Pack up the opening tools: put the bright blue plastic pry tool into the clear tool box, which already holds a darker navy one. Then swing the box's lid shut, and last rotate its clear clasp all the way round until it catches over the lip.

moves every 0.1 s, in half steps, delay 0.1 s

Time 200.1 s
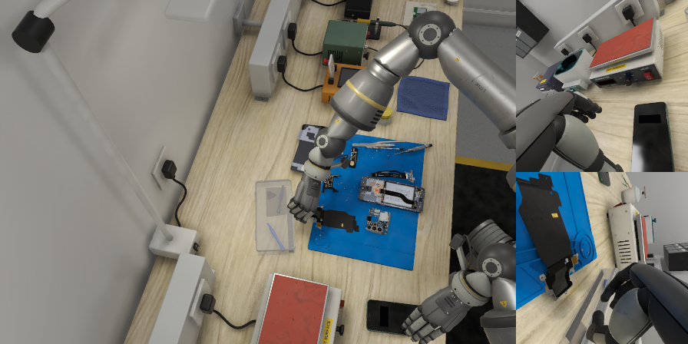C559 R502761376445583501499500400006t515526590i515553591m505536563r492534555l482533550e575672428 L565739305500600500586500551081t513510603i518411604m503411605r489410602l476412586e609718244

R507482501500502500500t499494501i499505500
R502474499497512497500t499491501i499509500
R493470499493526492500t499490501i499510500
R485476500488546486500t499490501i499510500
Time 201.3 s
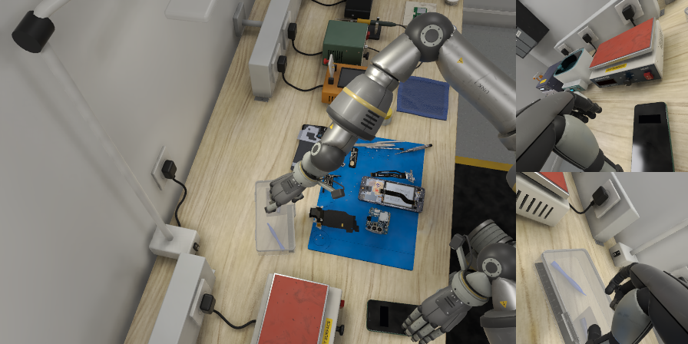C559 R495754376490599509407494463028t513511590i513567592m505536563r492534555l482533550e571667421 L565739305500600500586500551081t513510603i518411604m503411605r489410602l476412586e609718244

R485500500485548484500e483496474
R493500499493526492500e490500487
hold
hold
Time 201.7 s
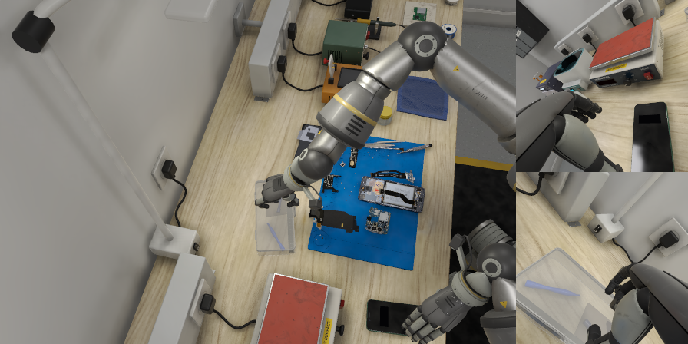C559 R492754375504600500400504501028t513511590i513567592m505536563r492534555l482533550e567667415 L565739305500600500586500551081t513510603i518411604m503411605r489410602l476412586e610718244

hold
Rt501499501i500502501
Rt501492507i500512504m499504510r500499504l500500501
Rt502480510i501527504m498521529r498507525l500500513
Rt500469505i503535499m498555533r497537541l497516533
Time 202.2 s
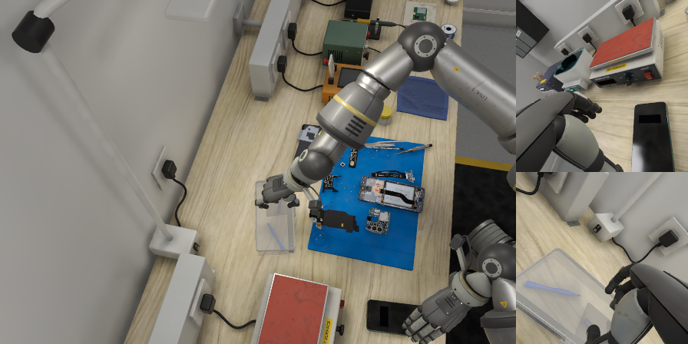C559 R492754375504600501400504500032t513509592i513571593m505537565r492534556l482533550e567667415 L565739305500600500586500551081t513510603i518411604m503411605r489410602l476412586e610718244

Rt499465492i505530494m499568518r494569531l493552533
Rm500552501r498569509l491569510
Rr501541494l494555490
Rm500510495r503514494l499525485
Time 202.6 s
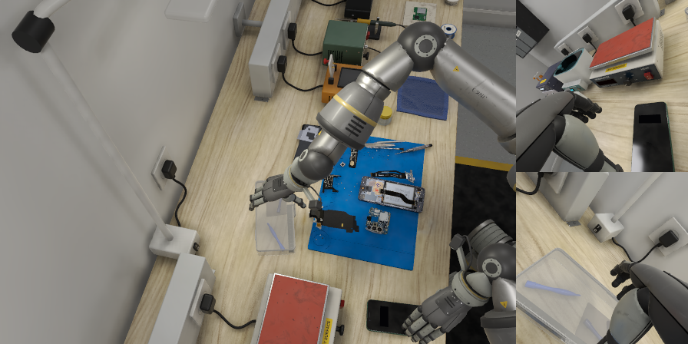C559 R492754375504600501400504500081t513473594i517609591m503604594r487600594l475589585e567667416 L565739305500600500586500551081t513510603i518411604m503411605r489410602l476412586e610718244

Rr502507496l501508492
R500506500
R503518501499500503500i500501500
R503532501l499503496
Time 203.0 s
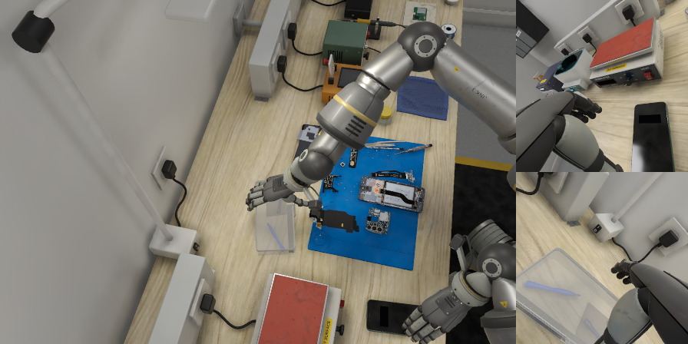C559 R492755375503600501400503500081t513469589i518609590m503610591r490610589l475603573e567668416 L565739305500600500586500551081t513510603i518411604m503411605r489410602l476412586e610718244

R504540500499500503500
R502538499
R502530499501498502500
R500516500t500501501i500499501m500499501r500499500l500501499
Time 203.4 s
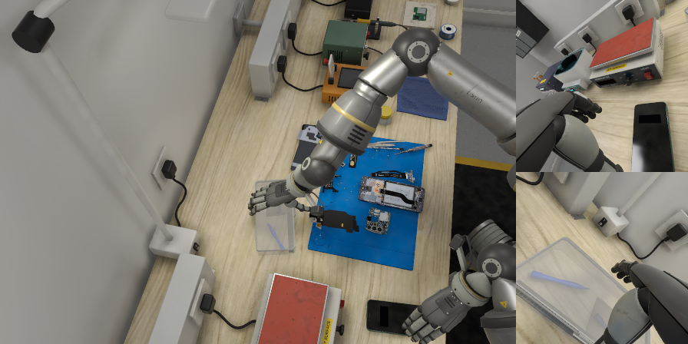C559 R493762375502600500400502500081t513469589i518610590m503610591r490611588l475604571e565672416 L565739305500600500586500551081t513510603i518411604m503411605r489410602l476412586e610718244

R498506501500500500500
R494500500498500496500t500503503i500497503m500497503r500497502l500499501
R494496500500500494500t500505503i500495503m500499501r500498502
R494494500501500493500t500501501m500499501r500500501
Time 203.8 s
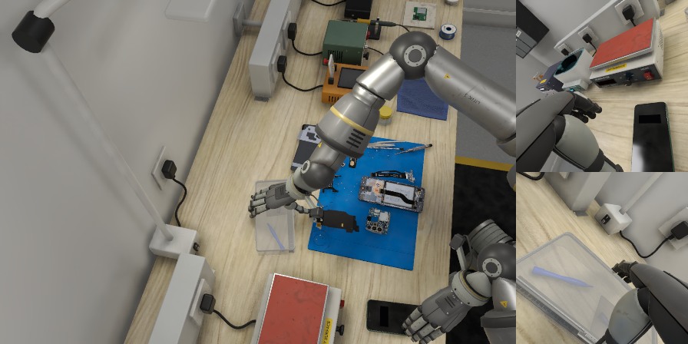C559 R492764375502600500400502499081t513470590i518609591m503609592r490609588l474604571e564673415 L565739305500600500586500551081t513510603i518411604m503411605r489410602l476412586e610718244

R496492500t500502502m500497502r500498502l501498502e494486481
R496494500500500496500t500505503i500495503m500497501r500495504l501497504e496488484
R493494499t500517509i500489506m500494502
R494494500t500499499i500501500m500499501r500499501l500501499
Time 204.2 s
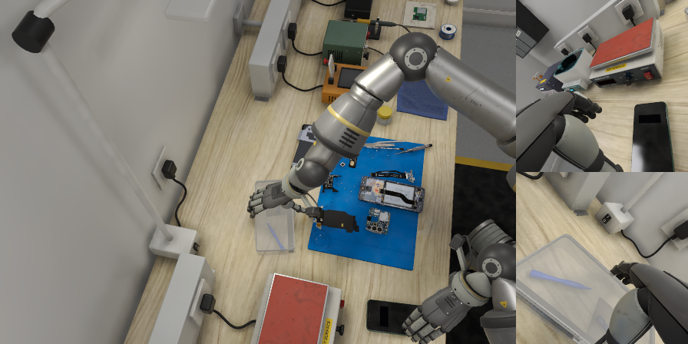C559 R491763375507600500400507500081t513474594i517603595m503606594r490605592l475601574e563670412 L565739305500600500586500551081t513510603i518411604m503411605r489410602l476412586e610717244

R494498500t500495496i500503498m500497503r500498502l500499501
R494500500501500502500t500492495i500504498m500498503r500495503l501496504
R494500500m500496503l501495505
R496500500499500503500m500496503r500496502
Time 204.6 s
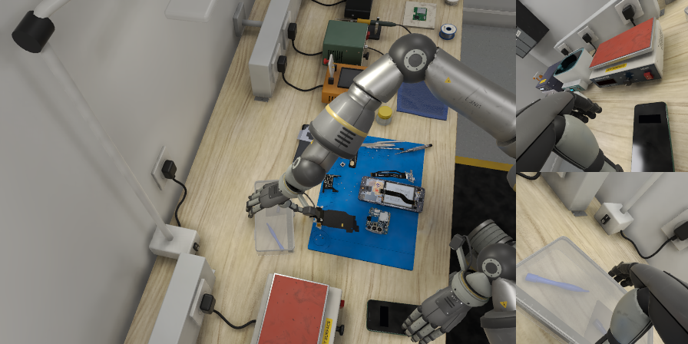C559 R490762375507600501400507500081t513473592i518604595m503603597r490603594l476599577e563670411 L565739305500600500586500551081t513510603i518411604m503411605r489410602l476412586e610718244

Rt500509506i500494503m500498501
Rt500501501i500498502m500500501r500500501
Rt500502502i500496503m500499501
Rt500497498i500494504m500496503r500496503l500497502
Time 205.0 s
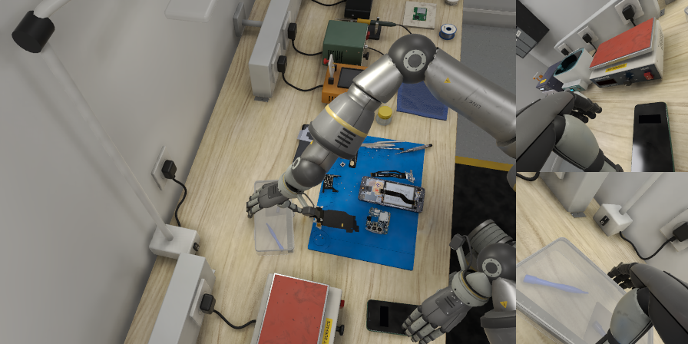C559 R489762375506600500400506499081t513475594i518601597m503600599r490599597l476596580e563670411 L565739305500600500586500551081t513510603i518411604m503411605r489410602l476412586e610718244

R500500500i500494504m500495503r500494503l500496503
Ri500495503m500495503r500494503l500496503
Rt500499499i500501500m500495503r500495503l500496503
Rt500507504i500495501m500498500
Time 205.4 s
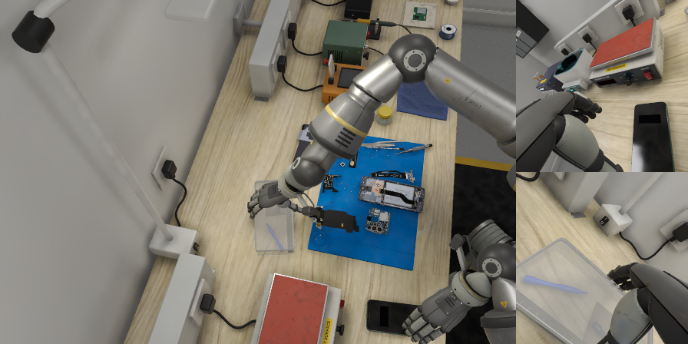C559 R489762375506600500400506499081t513472593i517596601m503595602r490594600l476592583e563670411 L565739305500600500586500551081t513510603i518411604m503411605r489410602l476412586e610718244

Rt500519510i500488504m500494501
Rt501532512i500480505m500491501r500494502l500498502
Rt501531510i500481505m500489502r500491502
Rt502531507i499478505m500486502r500493502
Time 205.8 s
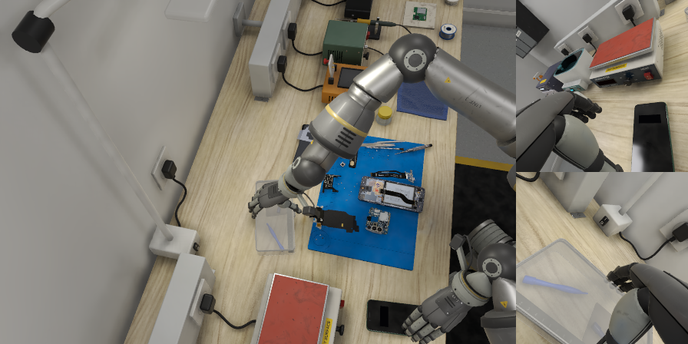C559 R489762375506600500400506499081t513482599i518591602m503591603r490591602l476589585e563670411 L565739305500600500586500551081t513510603i518411604m503411605r489410602l476412586e610718244

Rt501532505i499477505m500485502r500494502l500497502
hold
Rt500529505r500493502
Rt499526504r500492502
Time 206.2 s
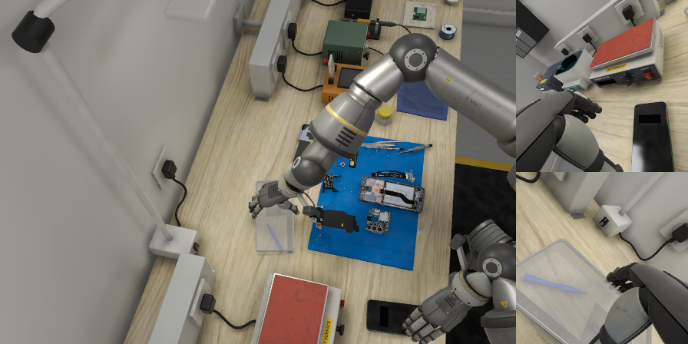C559 R489762375505600500400505499081t514485601i517592602m503591604r490591602l477586587e563670411 L565739305500600500586500551081t513510603i518411604m503411605r489410602l476412586e610718244

Rt498522504i500477505m500485502
R500506500t497519504i500481505m500486502
R500508500t499511503i500491503m500493501r500496501
Rt500501500i500499500m500500499r501500500
Rt501500500i500499500r500501500
Rt500500499i500499500m500500499r500501500l500501499
Rt500500499i500499500m500500499r500500499
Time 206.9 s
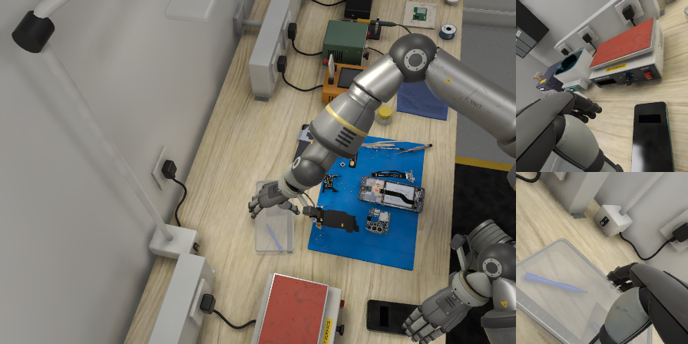C559 R489762375506600500400506499081t514482600i517594601m503593603r489593601l477585587e563670411 L565739305500600500586500551081t513510603i518411604m503411605r489410602l476412586e610718244

Rt500500499i500501500m500501500r500501499l500502499
Rt500496498i500505497m500505497r500505497l500505497
Rt501492495i500509494m500509495r500507495l499515489
Rt498492495i500508494r500507495l499514489
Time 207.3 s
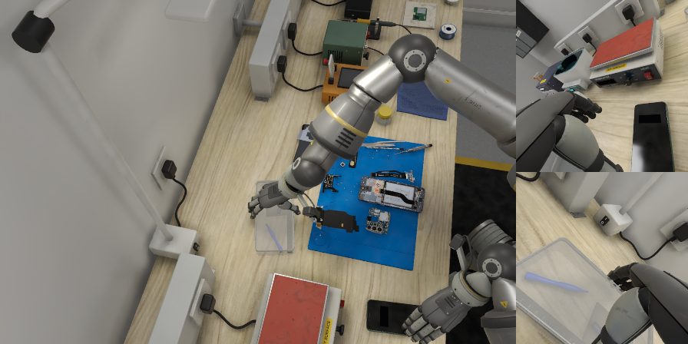C559 R489763375506600500400506500081t514480598i517597600m503596601r489596600l477587586e562670411 L565739305500600500586500551081t513510603i518411604m503411605r489410602l476412586e610718244

Rt497497497i500504497r500506495l500509493
Rt498500499l500504496
Rt499501500i500499501
R500490500t500497498i500502499m501503498r500504497l499504496
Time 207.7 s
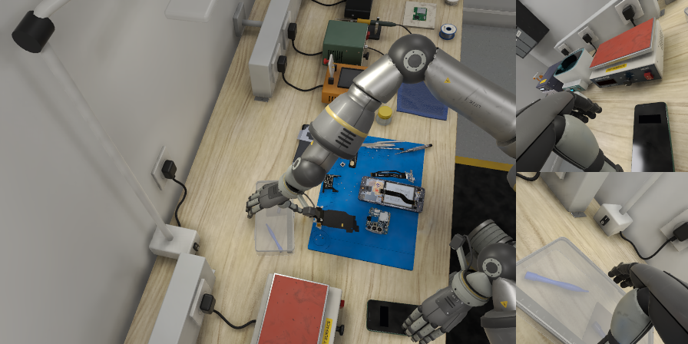C559 R489763375506600500400506500081t513474594i517603596m503603597r489603594l476599577e562670411 L565739305500600500586500551081t513510603i518411604m503411605r489410602l476412586e610717244

R500472500i500502498r500503498
R504446500t500498499m500503498
R516422502t500501500m500501499l500501499
R530412501t500501501e545454525
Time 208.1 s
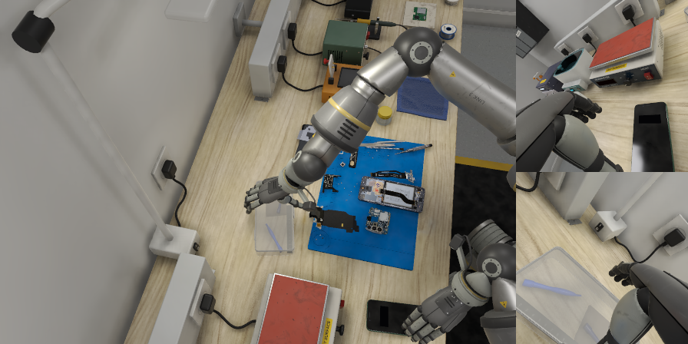C559 R490754375505600500400505499081t512472593i517605594m503606596r489606592l475602574e565667413 L565739305500600500586500551081t513510603i518411604m503411605r489410602l476412586e610718244

R545414499
R545430499
R535450501
R520472501
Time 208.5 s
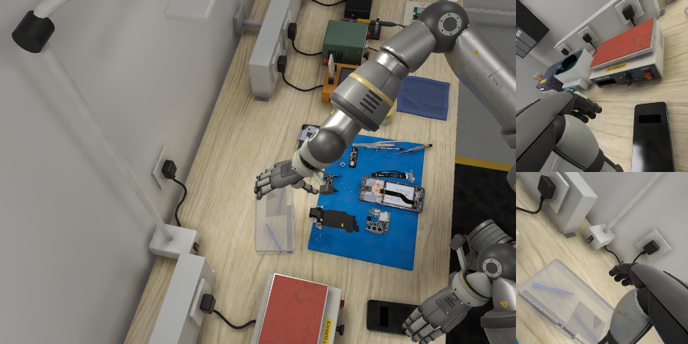C559 R499736375505600500400505500081t512473593i517605594m503606595r489606592l475602574e577657420 L565739305500600500586500551081t513510603i518411604m503411605r489410602l476412586e610718244

R508490499
hold
hold
hold
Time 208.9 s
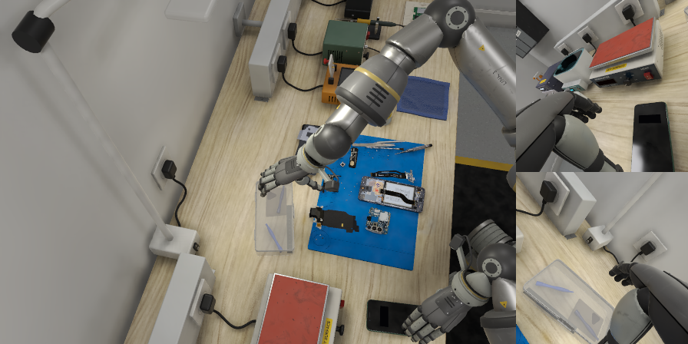C559 R500735375506600500400506499081t512473593i517605594m503606595r489606592l475602574e578657420 L565739305500600500586500551081t513510603i518411604m503411605r489410602l476412586e610718244

hold
hold
hold
hold
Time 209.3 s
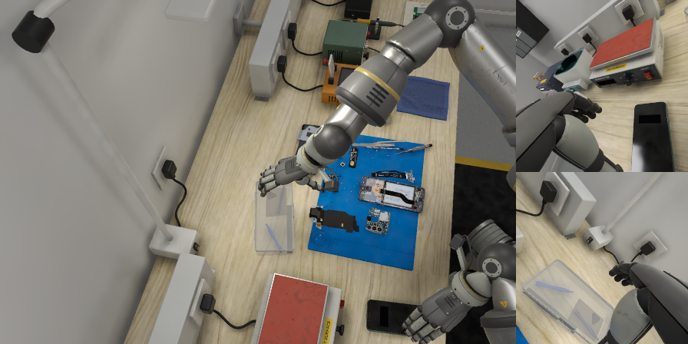C559 R500735375506600500400506499081t512473593i517605594m503606595r489606592l475602574e578657420 L565739305500600500586500551081t513510603i518411604m503411605r489410602l476412586e610718244

hold
hold
hold
hold
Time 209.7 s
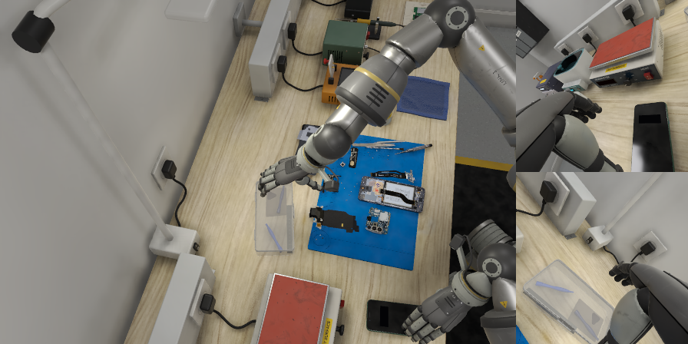C559 R500735375506600500400506499081t512473593i517605594m503606595r489606592l475602574e578657420 L565739305500600500586500551081t513510603i518411604m503411605r489410602l476412586e610718244

done
